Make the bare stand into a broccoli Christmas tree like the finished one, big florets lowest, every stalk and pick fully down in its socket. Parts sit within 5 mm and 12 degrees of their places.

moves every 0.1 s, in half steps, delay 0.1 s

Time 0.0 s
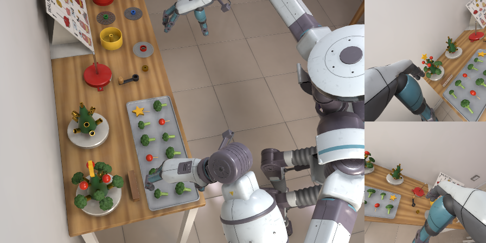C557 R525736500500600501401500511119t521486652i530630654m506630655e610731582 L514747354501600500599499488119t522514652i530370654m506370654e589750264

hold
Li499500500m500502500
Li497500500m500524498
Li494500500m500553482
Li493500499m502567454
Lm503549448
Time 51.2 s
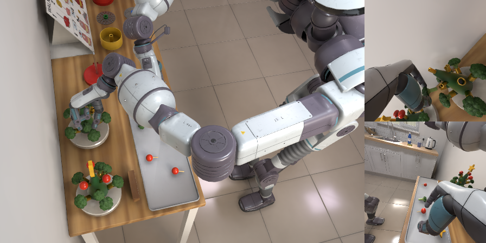C557 R505783468532595502506500400029t521524653i522592655m509554592e530700588 L439778421500591458598509520015t522466653i523418655m509444579e535708359

R511498500502472494500
R506500500502482496500
R502500501502492496500
hold
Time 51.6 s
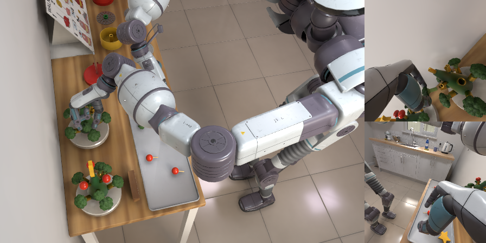C557 R507782469534594509527500404029t521524653i522592655m509554592e526701583 L439778421500591458598509520015t522466653i523418655m509444579e535708359

hold
hold
hold
L498502504
L498504506
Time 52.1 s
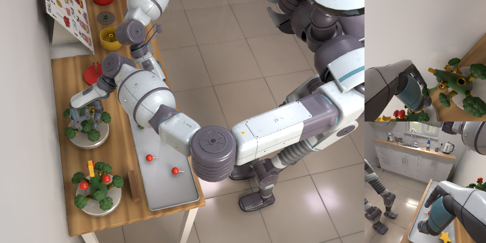C557 R507782469535593510528500404029t521524653i522592655m509554592e525701583 L439778421500591458598509520015t522466653i523418655m509444579e535708359

L499506508
L500506506499498502500
L497508507
L497510507500500500500
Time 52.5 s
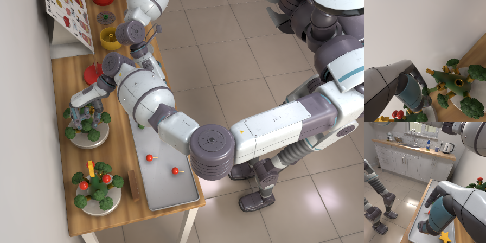C557 R507782469535593510527500404029t521524653i522592655m509554592e525701583 L438779423500591458597510521015t522466653i523418655m509444579e534709361

L499510508
L499510508
L498506506
L498504504
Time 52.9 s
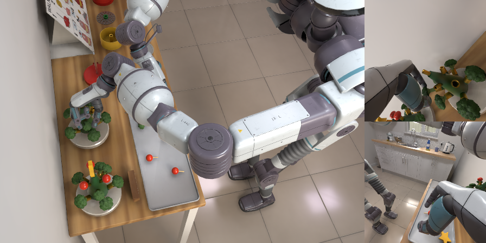C557 R507782469535593510527500404029t521524653i522592655m509554592e525701583 L438781424500591458597510520015t522466653i523418655m509444579e534710362

hold
hold
hold
L498506504
L497510507t500494499i501507499
